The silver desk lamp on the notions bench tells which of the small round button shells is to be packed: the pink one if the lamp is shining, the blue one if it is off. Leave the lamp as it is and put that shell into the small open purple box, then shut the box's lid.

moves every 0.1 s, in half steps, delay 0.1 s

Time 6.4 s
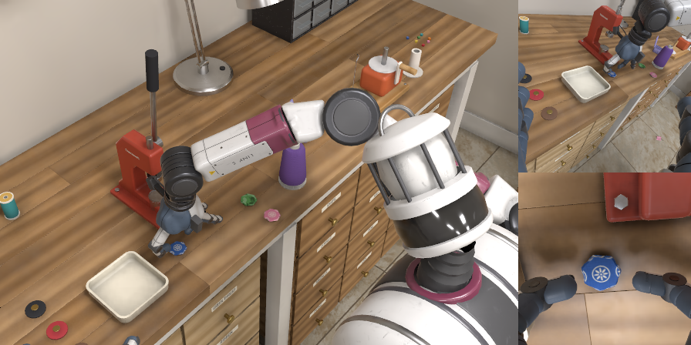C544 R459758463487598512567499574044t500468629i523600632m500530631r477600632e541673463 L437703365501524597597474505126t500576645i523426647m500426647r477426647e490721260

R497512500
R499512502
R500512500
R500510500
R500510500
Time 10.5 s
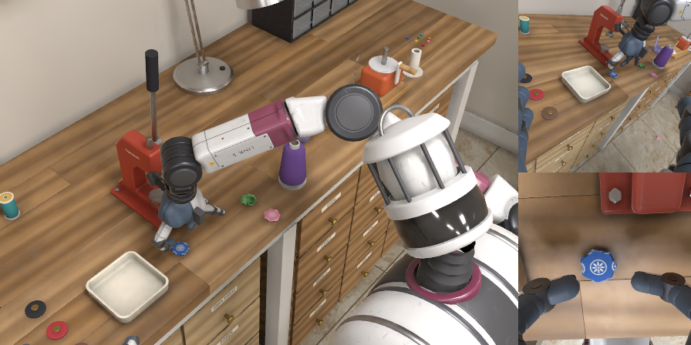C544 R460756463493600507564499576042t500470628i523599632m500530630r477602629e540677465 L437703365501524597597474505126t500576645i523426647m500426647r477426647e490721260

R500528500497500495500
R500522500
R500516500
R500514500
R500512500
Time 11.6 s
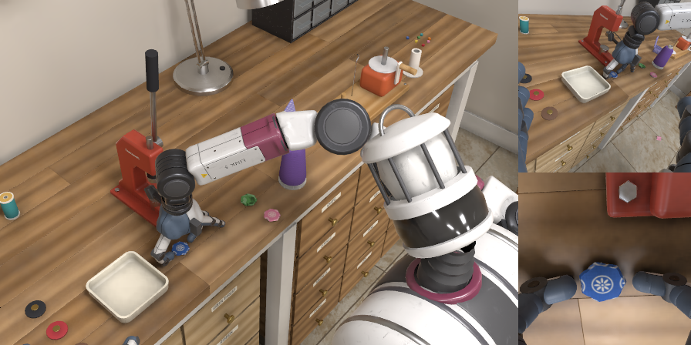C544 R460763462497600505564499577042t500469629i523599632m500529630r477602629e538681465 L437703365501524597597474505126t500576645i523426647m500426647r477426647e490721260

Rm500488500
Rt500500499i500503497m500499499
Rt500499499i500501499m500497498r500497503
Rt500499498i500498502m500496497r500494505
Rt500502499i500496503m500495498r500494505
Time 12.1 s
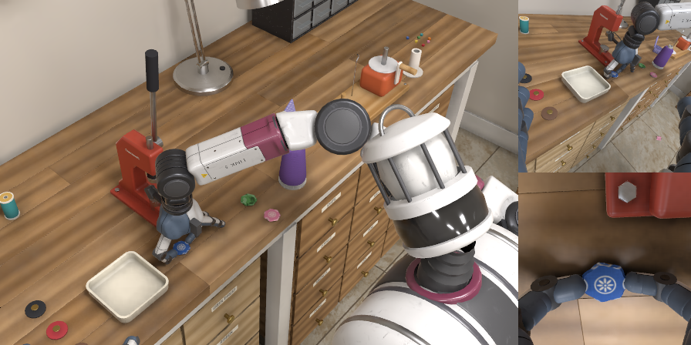C544 R460763462497600505564499577029t500476629i523598633m500523630r477601630e538681465 L437703365502524597597474505126t500576645i523426647m500426647r477426647e490721260

Rt500503499i500496503r500494505
R500502500i500496503r500494505
Ri500494504m500496499r500494505
R500502500497500500500t500503499r500494505
R498504499r500494505
Rt500504499i500494504
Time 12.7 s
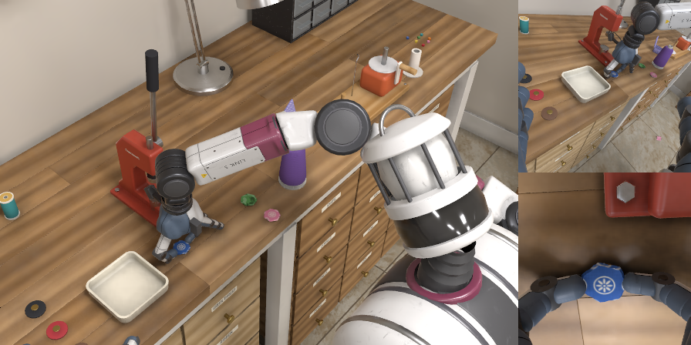C544 R461763462497600505564498577028t500476629i523594637m500522630r477597634e538682465 L437703365501524597597475505126t500576645i523426647m500426647r477426647e490721260

hold
hold
R500494500499500502500
R500488500
R500480500
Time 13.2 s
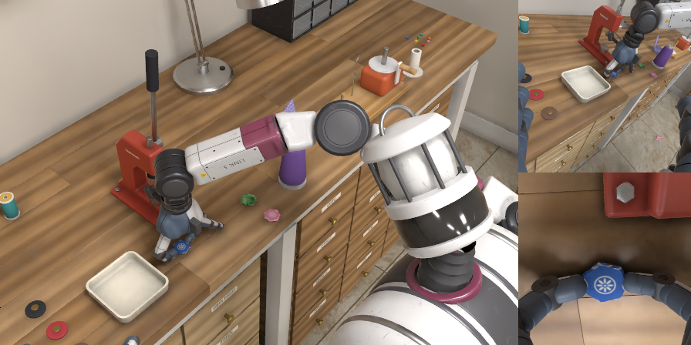C544 R460763462498600505564498576028t500477629i523592638m500522630r477595636e538681464 L437703365502524597597474505126t500576645i523426647m500426647r477426647e490721260

R505472504501498506500i500497502m500495499
R514454514506496512500
R525438523512494520500
R532428528517494524500
R536426531519494525500
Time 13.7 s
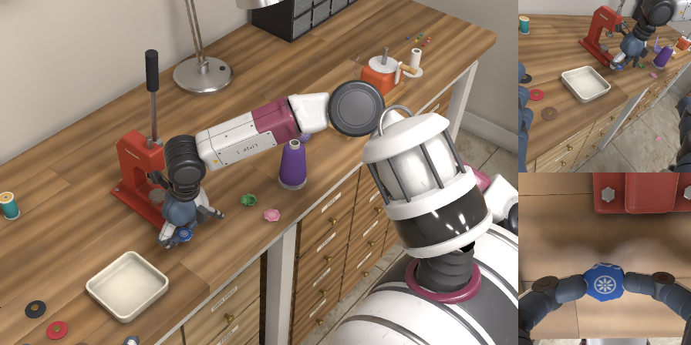C544 R464751466486598511562500578028t500477629i523586641m500522631r477592638e549666469 L437703365502524597597475505126t500576645i523426647m500426647r477426647e490721260

R540426537517492524500e579416509
R546432544517490524500
R556442555515488522500
R566458562512486520500
R568466569511484519500
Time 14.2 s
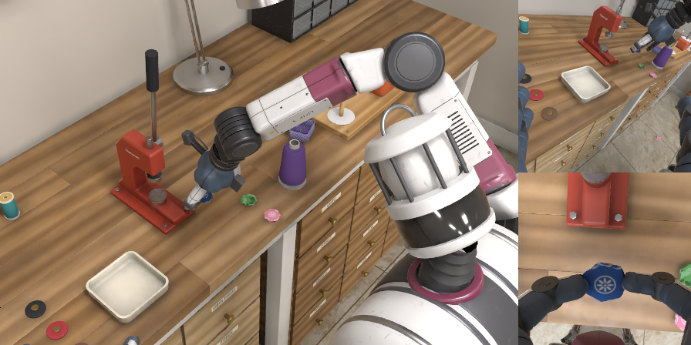C544 R474734476465591523556501583028t500477629i523586641m500522631r477591638e567650472 L437703365502524597597475505126t500576645i523426647m500426647r477426647e490721260

R572470570510484516500e608488547
R572474570509484515500e615518568
R570478573507486513500e621554588
R569482577505486509500e617580590
R566488581505484507500e609582571
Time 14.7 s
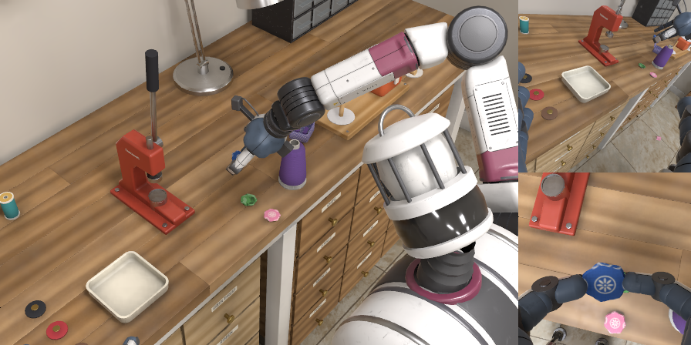C544 R492726495448582524543501590028t500477629i523586641m500522631r477591638e597651489 L437703365502524597597474505126t500576645i523426647m500426647r477426647e490721260

R565494582503484502500
R562500582500484497500
R559506583499484492500
R555514582499484489500
R551518584497486485500
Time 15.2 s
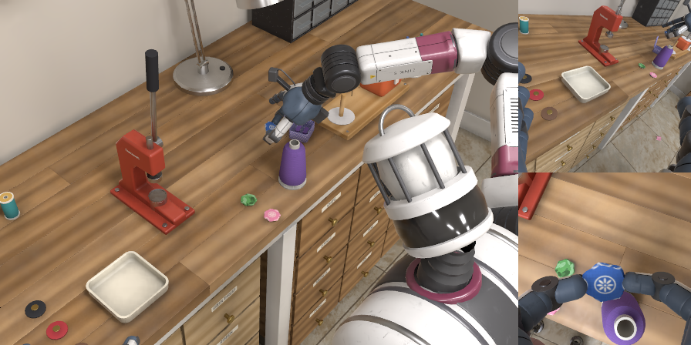C544 R510725516444581517528500596028t500477629i523586641m500522631r477591638e621669501 L437703365502524597597475505126t500576645i523426647m500426647r477426647e490721260

R551520584496486482500
R548524581498486480500
R546532577497486478500
R541544571495486473500
R537554563496488469500
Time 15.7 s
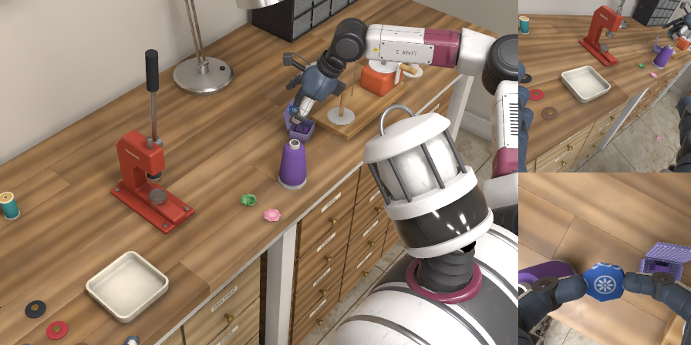C544 R523731538457590507515500599028t500477629i523586641m500522631r477591638e622677505 L437703365501524597597475505126t500576645i523426647m500426647r477426647e490721260

R534560557499490466500
R530562549499492466500
R523556541498492470500
R520544533499494476500
R514528521500496484500
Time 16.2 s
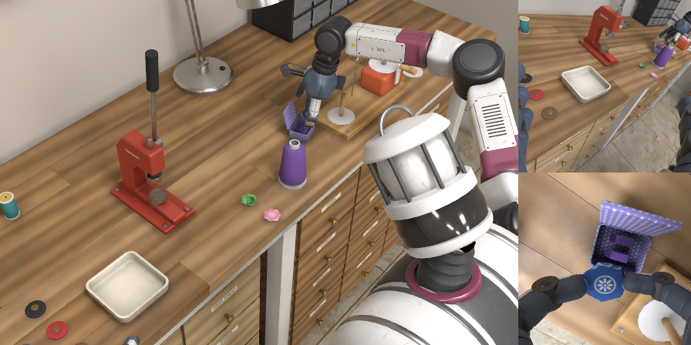C544 R532747552483599501506500600028t500477629i523586641m500522631r477591638e607681507 L437703365501524597597475505126t500576645i523426647m500426647r477426647e490721260

R507514511502498491500
hold
hold
hold
R488504503
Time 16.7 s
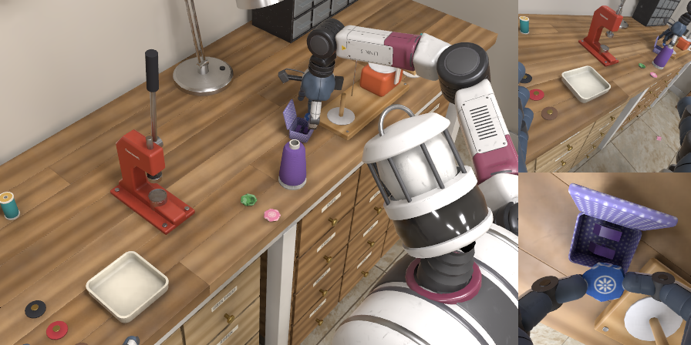C544 R534751555491600500503500600028t500477629i523586641m500522631r477591638e603683507 L437703365501524597597475505126t500576645i523426647m500426647r477426647e490721260

R476510504
R473518505503502500500
R479520504
R490518503
R496518502
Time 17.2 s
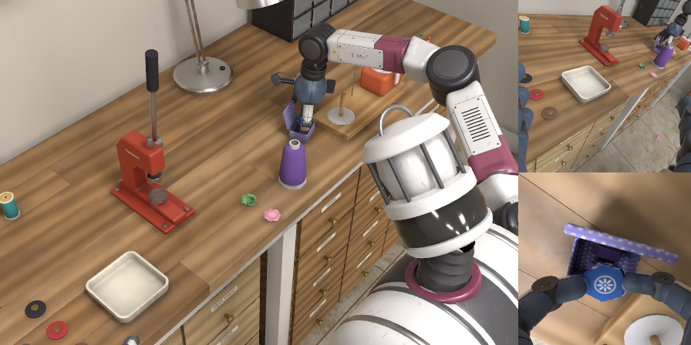C544 R530754556491600502504499600028t500477629i523586641m500522631r477591638e597685507 L437703365502524597597475505126t500576645i523426647m500426647r477426647e490721260

hold
hold
hold
R500500500
Rt500502499m500496498
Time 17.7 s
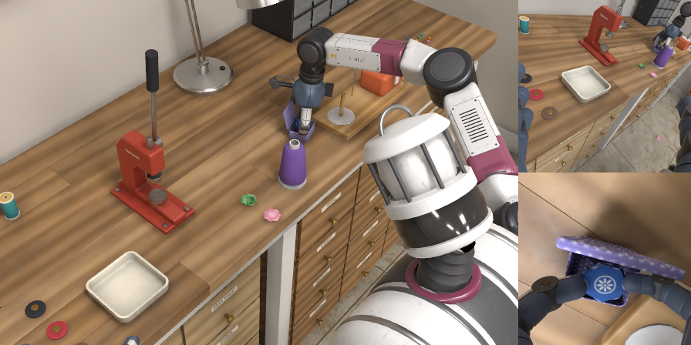C544 R529756556491600502504498600028t500477629i523586641m500522631r477591638e597686507 L437703365501524597597475505126t500576645i523426647m500426647r477426647e490721260

Rt500501500m500498500
Rt500499500m500501500
Rt500498500m500502500
Rt500497500m500503500
hold
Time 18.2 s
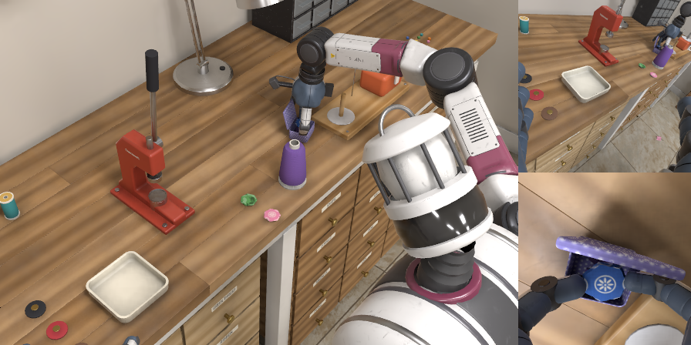C544 R529756557491600502504498600030t500476629i523586641m500523631r477591638e597686507 L437703365501524597597475505126t500576645i523426647m500426647r477426647e490721260

Ri500503498r500502499
Ri500509494r500506495
R500498500t500499500i500511493r500508493
R500488500i500510492r500508493
R498476499500502503500i500507494
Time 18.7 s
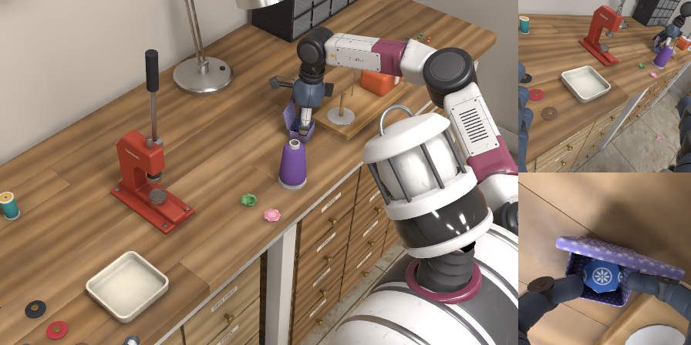C544 R529756557491600502504499600034t500473629i523594637m500525631r477593637e597686507 L437703365502524597597474505126t500576645i523426647m500426647r477426647e490721260

R497468500500506510500i500507494
R495466503501512518500i500508493r500506495
R492466504503518525500r500506495
R490466503505520527500i500502498m500500499r500506495
R490466503503520528500i500501499
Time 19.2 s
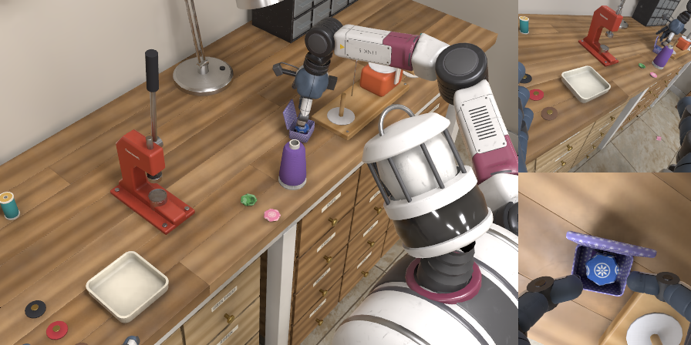C544 R528748557479598504513498599035t500473629i523602630m500525631r477598633e603683507 L437703365502524597597474505126t500576645i523426647m500426647r477426647e490721260

R489468504503520528500i500501499r500503497
R485474509505520529500
R479480511506520528500
R470488512507520526500r500503497
R463496514510518526500
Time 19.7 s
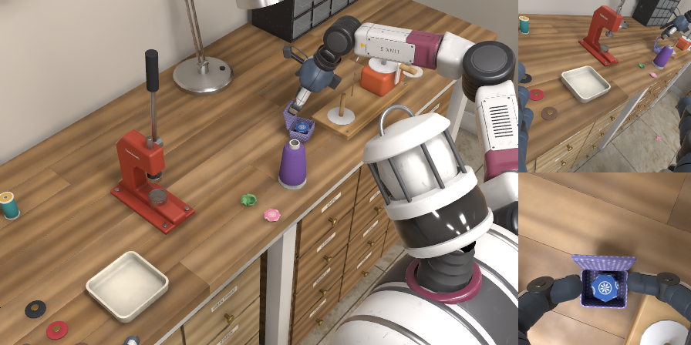C544 R523740559457589514531500595034t500473629i523601631m500525630r477600631e615682507 L437703365502524597597474505126t500576645i523426647m500426647r477426647e490721260

R465504515510516523500e503500500
R469512514506512518500e494502501
R478516508504506511500e493506502
R489518504e493506502
R496512502
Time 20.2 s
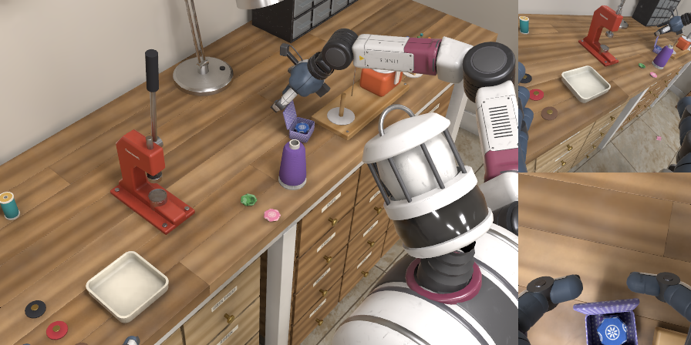C544 R514742563444579526543501590034t500473629i523601631m500525630r477600631e614683508 L437703365502524597597474505126t500576645i523426647m500426647r477426647e490721260

hold
hold
hold
R504510498
R507520498
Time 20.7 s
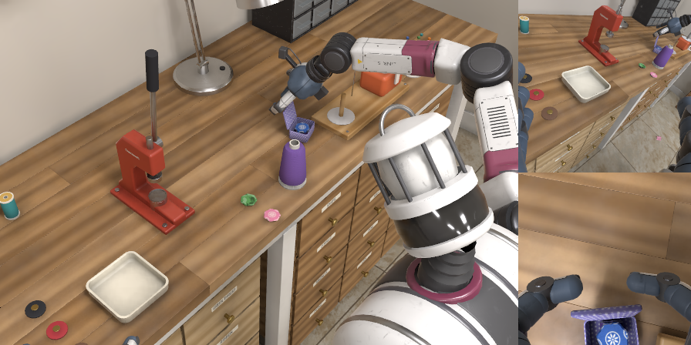C544 R514743563444579526543500590034t500473629i523601631m500525630r477600631e614684508 L437703365501524597597474505126t500576645i523426647m500426647r477426647e490721260

R511520496
R514512496
R514502496
R512498494
R512496494
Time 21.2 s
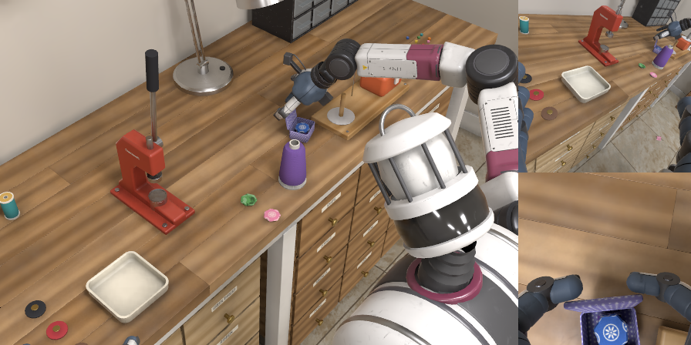C544 R518746561444579526543500590034t500473629i523601631m500525630r477600631e618684508 L437703365502524597597475505126t500576645i523426647m500426647r477426647e490721260

R515496494
R515496494
R515498494
R512498494
R514498496
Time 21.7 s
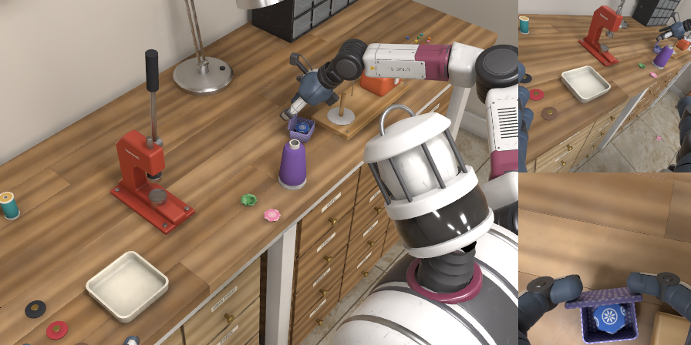C544 R521745560444579526543500590035t500473629i523601631m500525630r477600631e622684507 L437703365502524597597474505126t500576645i523426647m500426647r477426647e490721260

R513500493
R513502493
hold
hold
R500500500
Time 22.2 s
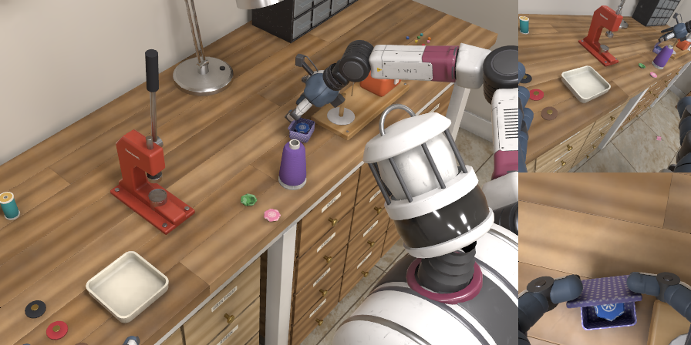C544 R524746559444579526543500590035t500473629i523601631m500525630r477600631e625684507 L437703365502524597597475505126t500576645i523426647m500426647r477426647e490721260

hold
Rt500504500m500496500r500502498
R503504500502494501500t500511500m500489500
R507506498502484501500t500502499i500501499m500497499r500501499
R510510497500474500500t500501500i500502498m500498500r500503498
R511512496500466500500t500501500m500495500
R511516496500464500500m500496501
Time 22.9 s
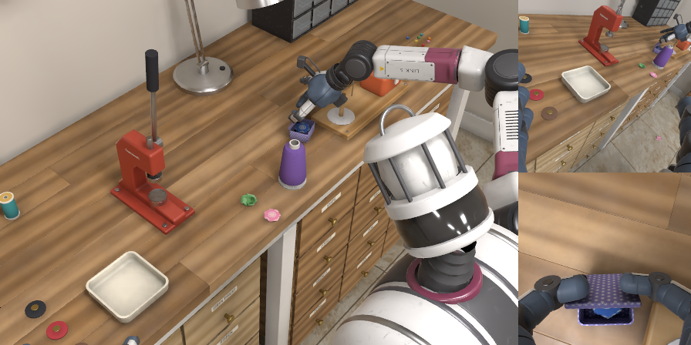C544 R525747558441579519530500595025t500478629i523600631m500520630r477601631e627689507 L437703365501524597597475505126t500576645i523426647m500426647r477426647e490721260

R511518496500464500500t500504500m500496501
R515516494500472500500t500505500m500497500
R519516492500482500500m500498500
R519518492t500500499m500499499
R516522492t500501498i500501499m500495498r500498502
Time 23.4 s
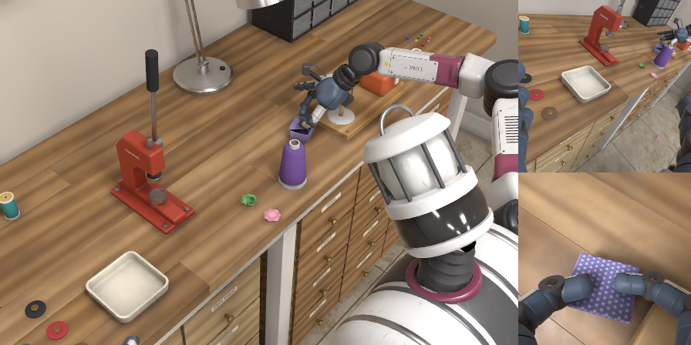C544 R529751556438579504506500600014t500482629i523600631m500514631r477602629e629694508 L437703365502524597597475505126t500576645i523426647m500426647r477426647e490721260

R509522495t500502500i500502498m500499500r500501500
R504520498t500501499m500498499r500499501
R503522500t500503500i500499501m500497499r500496503
R503524502t500501502i500504496m500502501r500500499
R502522504i500504496r500504497
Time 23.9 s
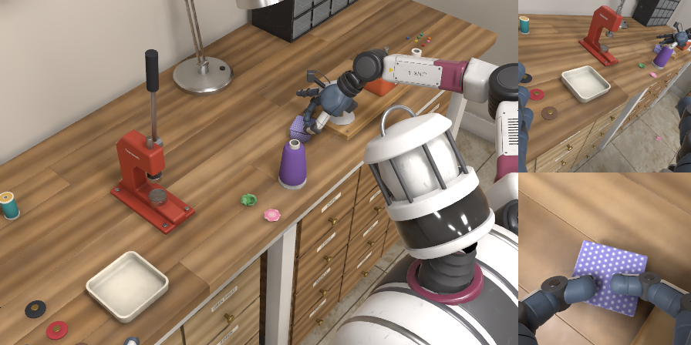C544 R530755555438578504506500600009t500485627i523599633m500511629r477598633e631696508 L437703365502524597597474505126t500576645i523426647m500426647r477426647e490721260

R502518504t500500503i500504496m500504502r500505495
R502504504i500504496m500504503
R502488504t500499504m500505503
R502474504i500504496
R500466500t500499502m500502501
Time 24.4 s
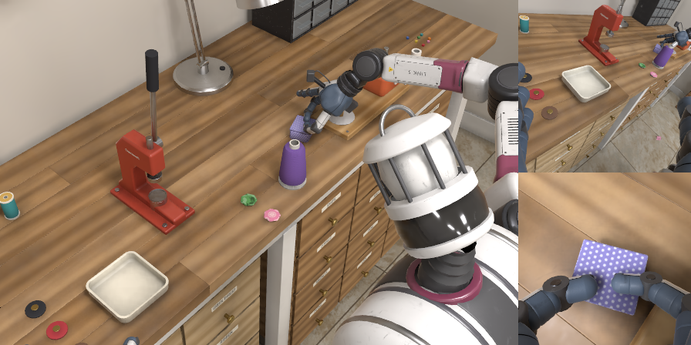C544 R531754555439579503506500600012t500485629i523600632m500514631r477602629e631695508 L437703365502524597597474505126t500576645i523426647m500426647r477426647e490721260

R498476499t500500499m500499499
Rm500498499
R499500502500498500500
hold
hold
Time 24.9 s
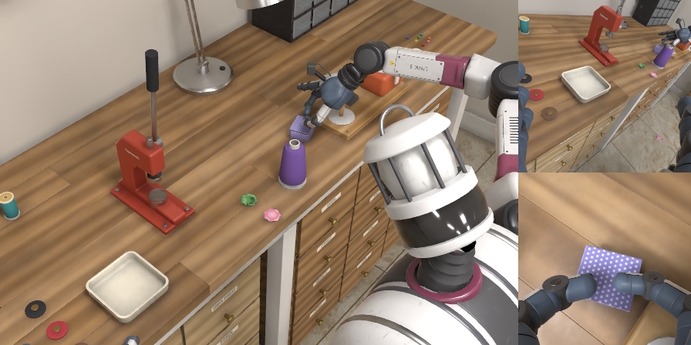C544 R531750555438579503505500600013t500484629i523600632m500515631r477602629e631694508 L437703365501524597597475505126t500576645i523426647m500426647r477426647e490721260

R501484498t500495500m500504500
R504466495t500487501m500513500
R512446482t500481502m500520504
R520438465500500503500t500480508m500521511
R527440453499500504500t500483511m500516511
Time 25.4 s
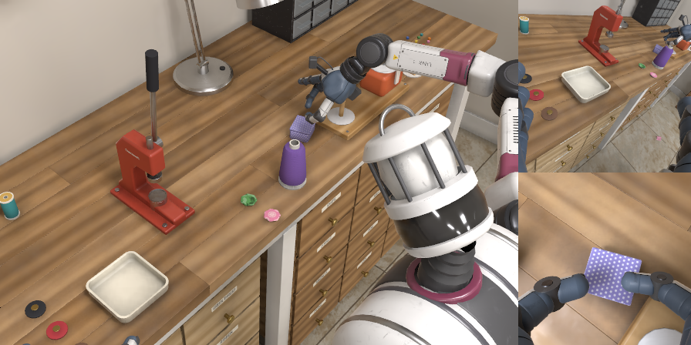C544 R532741552438578503505500600038t500472631i523600632m500528633r477602629e636692506 L437703365502524597597474505126t500576645i523426647m500426647r477426647e490721260

R530448450499500504500t500489509m500509507
R524464460
R515478474
R507490488
hold
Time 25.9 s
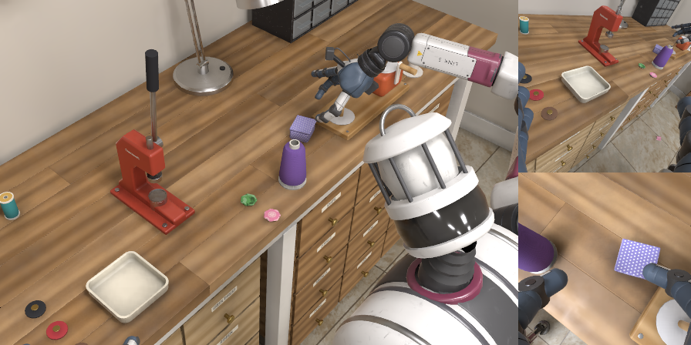C544 R538731543436577504506500600065t500458641i523600632m500541643r477602629e645693502 L437703365502524597597475505126t500576645i523426647m500426647r477426647e490721260

Rt500501499
Rt500500499
hold
R500500500
hold
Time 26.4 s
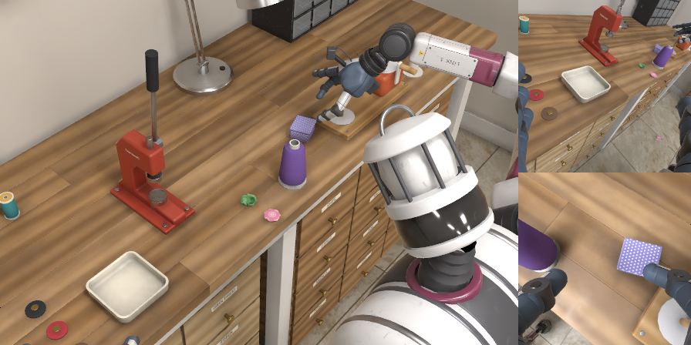C544 R538730542436577503505500600065t500458641i523600632m500541643r477602629e645693502 L437703365502524597597475505126t500576645i523426647m500426647r477426647e490721260

hold
hold
hold
hold
hold
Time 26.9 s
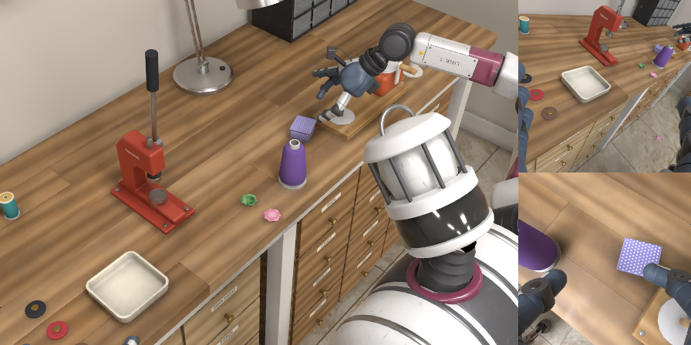C544 R538730542436577503505500600065t500458641i523600632m500541643r477602629e645693502 L437703365501524597597475505126t500576645i523426647m500426647r477426647e490721260

done
